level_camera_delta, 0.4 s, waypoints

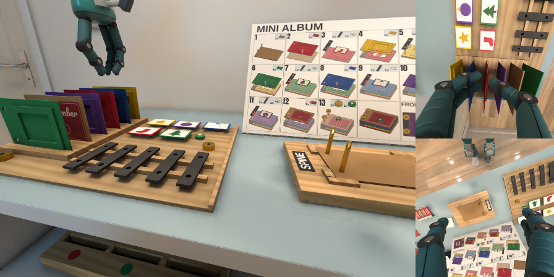R 140 -136 213, 0 100 0, -87 0 50, 126, tips 0 -75 146, 12 74 147, -12 74 147. L -224 4 446, 2 100 1, -23 2 -97, 13, tips 0 16 144, 12 -14 146, -12 -14 146. Base. Head 30 21. Camera 1019, 0 36 93, 100 0 0

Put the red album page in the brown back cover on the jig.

R500500500 L497505500500500500504t500502501i500497500m500497500 B500500500 E500500
